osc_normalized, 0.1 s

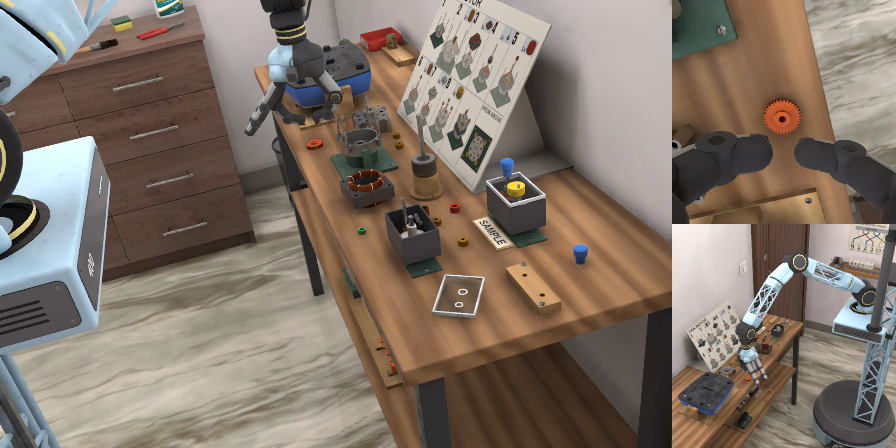R 530 628 58, 1 0 -100, -94 34 -1, 15, tips 0 -20 158, 30 121 160, 0 18 160, -30 123 159. Camera 345 -730 615, 12 85 -51, 96 -24 -16

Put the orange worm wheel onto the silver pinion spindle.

[0.000, 0.002, -0.010, 0.000, 0.000, 0.000, 0.81, 0.000, 0.000, 0.000, 0.000, 0.000, 0.000, 0.000, 0.000, 0.000, 0.000, 0.000, 0.000]
